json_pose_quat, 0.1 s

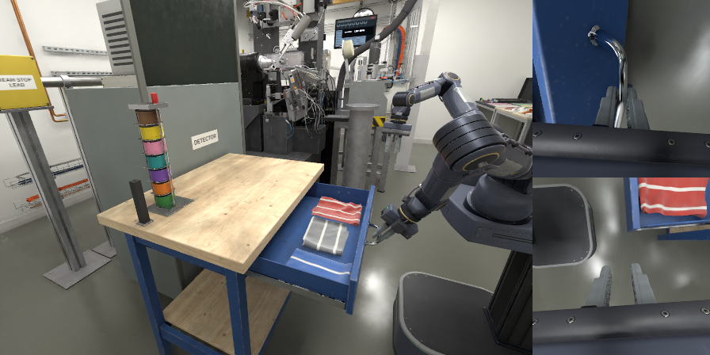R 374 -145 932, 8 24 -97, 100 0 8, 24. L 378 237 714, 58 0 -82, -82 0 -58, 12. Base. Camera 396 1065 1247, 42 -83 -37, -90 -44 -3
{"right": {"position": [0.374, -0.145, 0.932], "rotation": [0.057, -0.698, -0.705, -0.116], "gripper": 0.024}, "left": {"position": [0.378, 0.237, 0.714], "rotation": [0.214, -0.673, 0.675, -0.213], "gripper": 0.012}, "base": [0.000, 0.000, 0.000]}

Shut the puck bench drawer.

{"right": {"rotation": [0.058, -0.698, -0.705, -0.116]}, "left": {"position": [0.390, 0.236, 0.714], "rotation": [0.216, -0.669, 0.673, -0.231], "gripper": 0.009}}
